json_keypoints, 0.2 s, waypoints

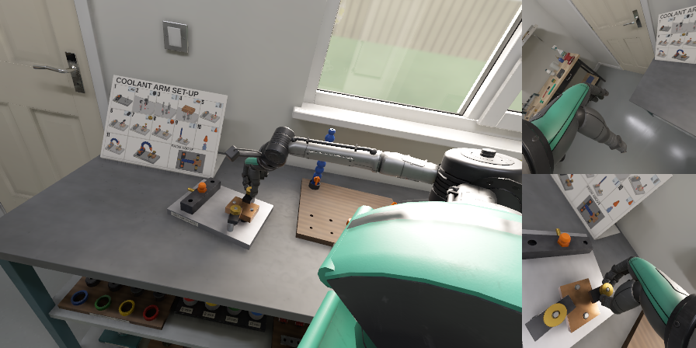R 447 -535 81, -1 -1 -100, 83 -56 -1, 19, tips 15 27 124, 24 61 125, 6 62 125, -10 41 57, -22 41 52. L 555 -38 488, 0 0 -100, -100 0 0, 96, tips 15 12 123, 21 -106 124, 4 -106 125, -13 -107 122, -28 -104 102. Base. Head -53 26. Camera 135 -74 489, 45 -72 -53, -79 -60 14
{"right": {"points": [449.1, -534.1, 201.4, 431.1, -524.0, 81.6, 463.6, -546.0, 81.3], "thumb": [15.0, 27.5, 124.1], "index": [23.9, 61.0, 125.5], "middle": [6.4, 62.4, 125.4], "ring": [-10.2, 41.4, 56.6], "little": [-21.7, 41.4, 51.7]}, "left": {"points": [555.5, -37.9, 608.4, 497.5, -38.0, 488.4, 613.5, -38.0, 488.4], "thumb": [15.1, 12.0, 123.1], "index": [21.1, -105.7, 124.2], "middle": [4.0, -106.2, 125.3], "ring": [-12.5, -106.9, 121.5], "little": [-28.1, -104.4, 102.2]}, "base": [0.0, 0.0, 0.000], "head": [-0.932, 0.460]}

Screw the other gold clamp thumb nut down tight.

{"right": {"points": [448.8, -536.5, 202.0, 447.1, -525.0, 82.0, 448.9, -549.6, 82.1], "thumb": [15.1, 42.5, 120.1], "index": [22.2, 52.5, 122.8], "middle": [5.5, 52.8, 121.5], "ring": [-9.5, 40.8, 56.9], "little": [-21.5, 42.0, 51.0]}, "left": {"points": [555.5, -38.2, 608.4, 497.4, -38.2, 488.5, 613.4, -38.2, 488.4]}, "head": [-0.919, 0.452]}
